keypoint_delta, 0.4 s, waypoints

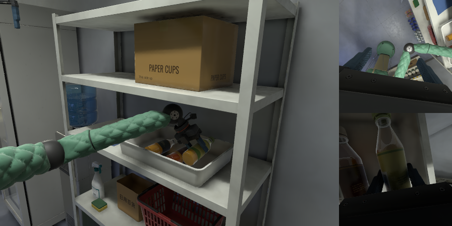R 144 404 877, 60 80 -1, 66 -51 -55, 53. L -628 -98 849, 0 100 0, 99 0 10, 110. Camera 486, 1 26 97, 100 -2 0

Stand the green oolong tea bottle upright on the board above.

R434472512572453471533433489 L500500500500500500500501500
